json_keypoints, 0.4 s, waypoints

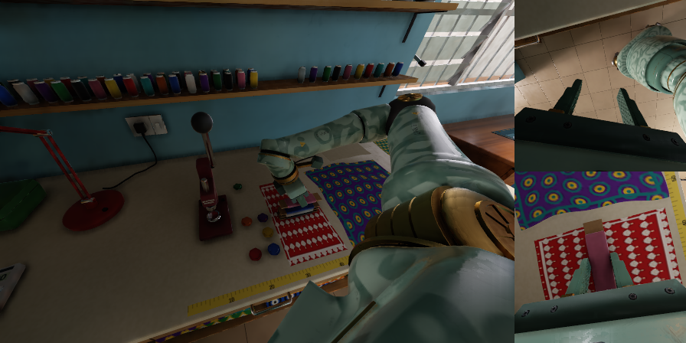R 325 -413 220, -23 -41 -88, -86 51 -1, 34. L 334 238 266, 0 0 -100, -82 -57 1, 59. Base. Head -45 40. Camera 165 -60 633, 54 -54 -64, -71 -71 0
{"right": {"points": [353.3, -364.4, 325.6, 348.9, -427.0, 219.8, 302.0, -399.5, 219.4]}, "left": {"points": [334.5, 238.9, 385.8, 301.6, 215.7, 266.0, 366.6, 261.1, 265.6]}, "base": [0.0, 0.0, 0.000], "head": [-0.785, 0.697]}

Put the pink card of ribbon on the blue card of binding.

{"right": {"points": [352.8, -363.7, 317.1, 347.3, -425.1, 211.2, 304.2, -400.2, 210.7]}, "left": {"points": [334.5, 238.7, 385.8, 301.6, 215.6, 266.0, 366.7, 261.0, 265.6]}, "base": [-0.1, -0.2, 0.000]}
